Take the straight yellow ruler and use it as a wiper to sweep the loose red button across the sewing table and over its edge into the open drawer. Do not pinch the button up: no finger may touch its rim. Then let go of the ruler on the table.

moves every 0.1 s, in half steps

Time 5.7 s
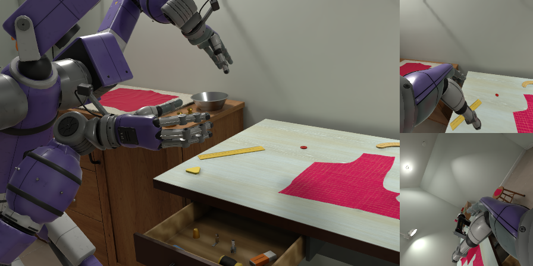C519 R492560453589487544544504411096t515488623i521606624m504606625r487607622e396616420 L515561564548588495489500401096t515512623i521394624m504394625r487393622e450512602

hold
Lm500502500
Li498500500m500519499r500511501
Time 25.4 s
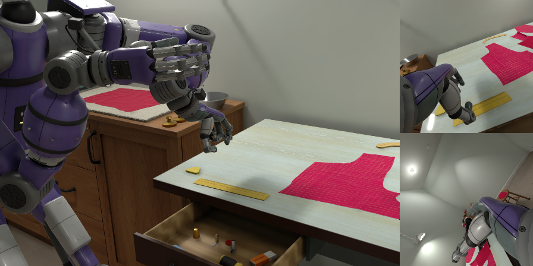C519 R492530453589487543544504410096t515488623i521606624m504606625r487607622e402601469 L508606521524595483443500418029t516484607i516422608m506457574r490460566e495547579

hold
hold
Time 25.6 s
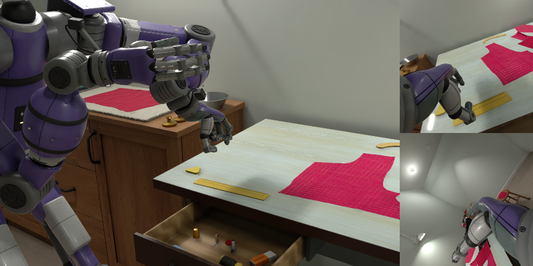C519 R492530453589487543544504410096t515488623i521606624m504606625r487607622e402601469 L508606521524595483443500418029t516484607i516422608m506457574r490460566e495547579

hold
hold
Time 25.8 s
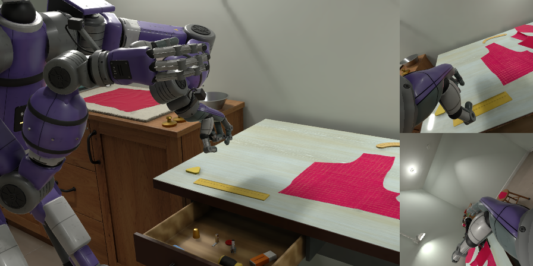C519 R492530453589487543544504410096t515488623i521606624m504606625r487607622e402601469 L508607521525595483443500418029t516484607i516422608m506457574r490460566e495547579

hold
hold
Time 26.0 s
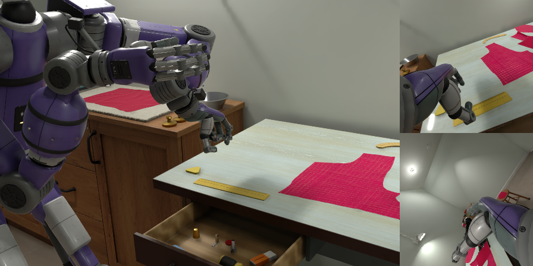C519 R492530453589487543544504410096t515488623i521606624m504606625r487607622e402601469 L508607521525595483443500418029t516484607i516422608m506457574r490460566e495547579

hold
hold
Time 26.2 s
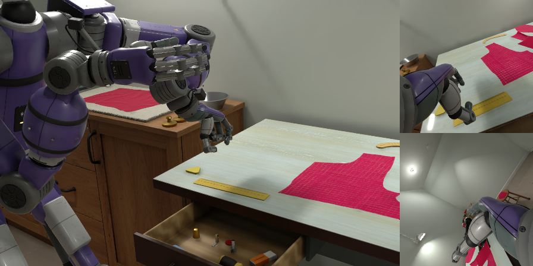C519 R492530453589487543544504410096t515488623i521606624m504606625r487607622e402601469 L508607521525595483443500418029t516484607i516422608m506457574r490460566e495547579

done
